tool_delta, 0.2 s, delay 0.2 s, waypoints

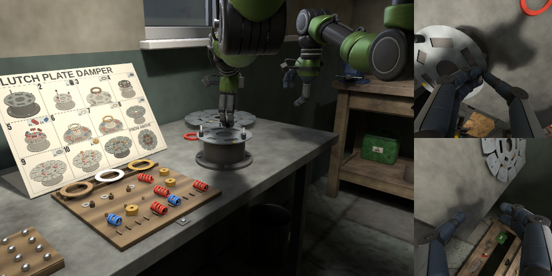R 284 199 1041, -16 79 59, -20 -61 76, 60, tips 0 -39 145, 12 38 146, -12 38 146. L 63 260 937, -2 100 -6, 30 7 95, 1, tips 0 9 145, 12 -11 146, -12 -7 147. Base. Camera 347, 0 32 95, 100 1 0

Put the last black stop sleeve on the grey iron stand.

R501500499499500500501t500500499i500500500m500500500 L500500500501500499500t500499500i500501500m500500500 B499499500
